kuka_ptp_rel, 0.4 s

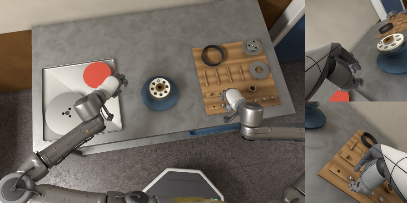R joints 71 62 -71 139 48 -78 81, 548 -114 46, 0 0 -100, 96 28 0, 16, tips 15 27 134, 17 74 135, 6 47 80, -11 43 71. L joints 35 105 -44 132 56 -20 44, 571 359 114, 31 -16 -94, -83 43 -34, 22, tips 15 -32 134, 25 -70 136, 6 -69 136, -11 -70 131. Torso joints 543. Base. Camera 198 177 1138, 29 4 -95, 7 -100 -2

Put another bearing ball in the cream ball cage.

R: PTP_REL {A1 -1.61, A2 -0.46, A3 -0.79, A4 -0.25, A5 -2.29, A6 0.35, A7 0.10}
R: GRIP(9.2)
R: SET_thumb({thumb_x 1.0, thumb_y 5.4, thumb_z 0.0})
R: SET_index({index_x 0.5, index_y -5.6, index_z 0.2})
L: PTP_REL {A1 -0.04, A2 0.03, A3 0.00, A4 0.01, A5 -0.06, A6 0.05, A7 0.05}
